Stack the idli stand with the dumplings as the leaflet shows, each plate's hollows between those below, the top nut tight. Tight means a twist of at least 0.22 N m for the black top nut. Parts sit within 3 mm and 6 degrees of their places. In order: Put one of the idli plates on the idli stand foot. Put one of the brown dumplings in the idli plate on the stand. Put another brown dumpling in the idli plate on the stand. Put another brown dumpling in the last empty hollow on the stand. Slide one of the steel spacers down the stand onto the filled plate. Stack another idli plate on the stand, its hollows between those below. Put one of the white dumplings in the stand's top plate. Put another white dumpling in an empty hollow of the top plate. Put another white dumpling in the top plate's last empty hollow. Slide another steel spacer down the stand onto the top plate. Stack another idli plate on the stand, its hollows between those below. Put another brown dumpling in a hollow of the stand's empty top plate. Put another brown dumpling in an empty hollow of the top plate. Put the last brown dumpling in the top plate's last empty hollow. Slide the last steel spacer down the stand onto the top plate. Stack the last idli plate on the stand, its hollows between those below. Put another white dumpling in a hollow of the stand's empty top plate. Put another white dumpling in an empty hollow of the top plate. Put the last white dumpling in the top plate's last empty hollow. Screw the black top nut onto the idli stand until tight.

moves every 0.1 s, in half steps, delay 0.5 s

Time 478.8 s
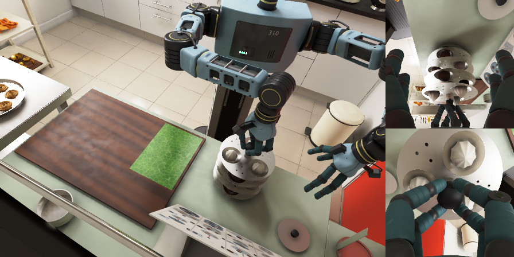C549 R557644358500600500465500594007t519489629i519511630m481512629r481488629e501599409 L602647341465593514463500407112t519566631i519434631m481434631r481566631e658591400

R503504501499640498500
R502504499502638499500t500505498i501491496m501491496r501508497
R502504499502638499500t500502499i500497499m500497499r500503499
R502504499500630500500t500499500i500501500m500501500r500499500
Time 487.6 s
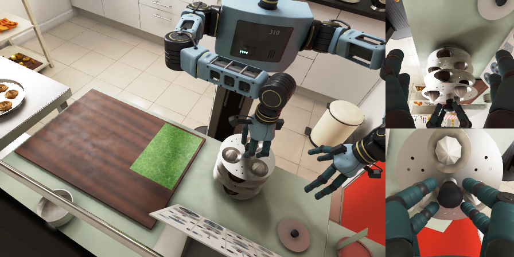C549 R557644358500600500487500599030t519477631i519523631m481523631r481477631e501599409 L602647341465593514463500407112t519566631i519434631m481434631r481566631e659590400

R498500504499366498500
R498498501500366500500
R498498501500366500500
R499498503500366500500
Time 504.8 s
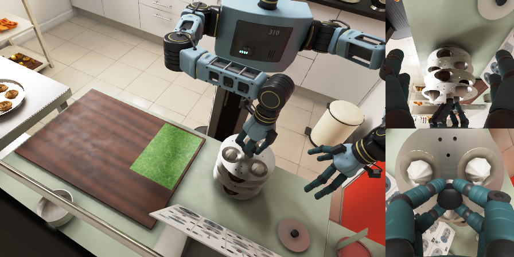C549 R557645358500600500592500539007t519488630i519511629m481513630r481489630e500600409 L602647341465593514463500407112t519566631i519434631m481434631r481566631e658590400

Rt500502499i500498499m500497499r500503499
Rt500499500i500501500m500501500r500499500
R501500502500500500500t500497500i500504500m500503500r500497500
R501498502t500496500i500506500m500505500r500495500
Rt500486500i500518500m500515500r500484500
R499492503t500490501i500515502m500509501r500487501
R498472504500504500500t500483500i500525500m500517501r500474500
R492450506i500515501r500485501
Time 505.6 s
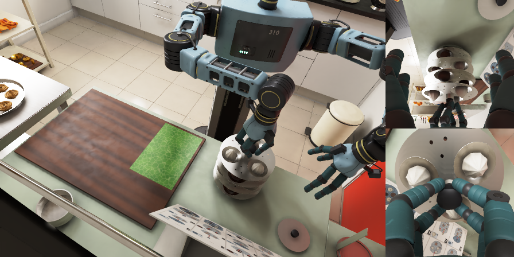C549 R557645358500600500596500529008t519486630i519511630m481514630r481488630e500600409 L602647341465593514463500407112t519566631i519434631m481434631r481566631e658590400

R474430515t500491500i500510500r500491500
R450422526500502500500i500502500
R426432540
R411450547e419472537
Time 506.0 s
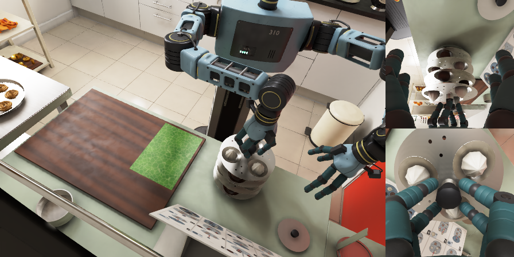C549 R557645358500600500596500530030t519476631i519522630m481524630r481478630e501600409 L602647341465593514463500407112t519566631i519434631m481434631r481566631e658590400

R416468544e423472539
R431480537e441478534
R459488525
hold
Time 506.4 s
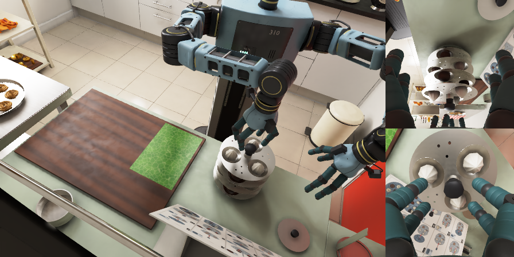C549 R554634360500600500596500528055t519465631i519536631m481534631r481464631e498595411 L602647341465592514463500407112t519566631i519434631m481434631r481566631e659590401

R496498505
hold
hold
hold
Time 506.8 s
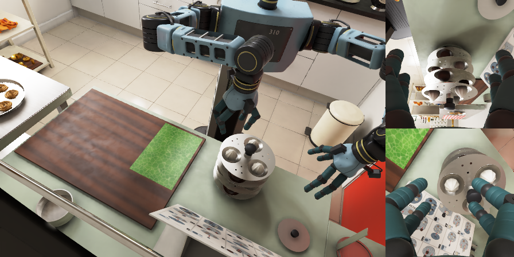C549 R539627367500600499596500527055t519464631i519535631m481535631r481465631e484590417 L602646341465593514463500407112t519566631i519434631m481434631r481566631e658590400

hold
hold
hold
hold
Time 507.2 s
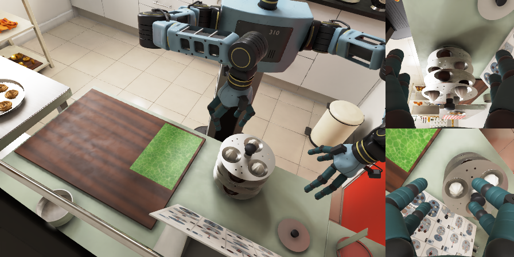C549 R537627368500600500596500528055t519464631i519535631m481535631r481465631e482590419 L602647341465593514463500407112t519566631i519434631m481434631r481566631e658590400

hold
hold
hold
hold
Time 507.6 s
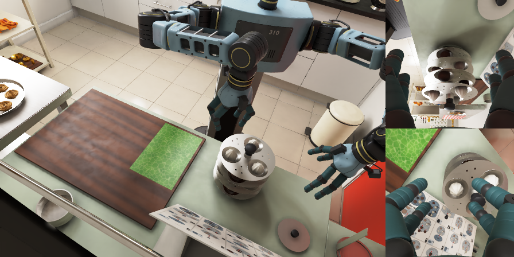C549 R537627369500600500596500528055t519464631i519535631m481535631r481465631e482590419 L602647341465593514463500407112t519566631i519434631m481434631r481566631e658590400

hold
hold
hold
hold
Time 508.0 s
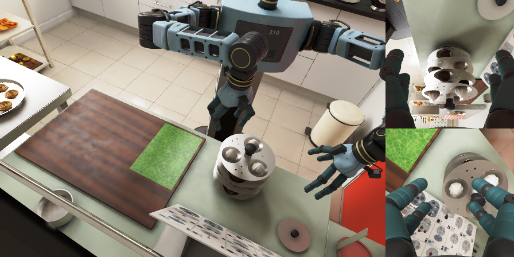C549 R537627368500600500596500528055t519464631i519535631m481535631r481465631e482590419 L602647341465593514463500407112t519566631i519434631m481434631r481566631e658590400

done
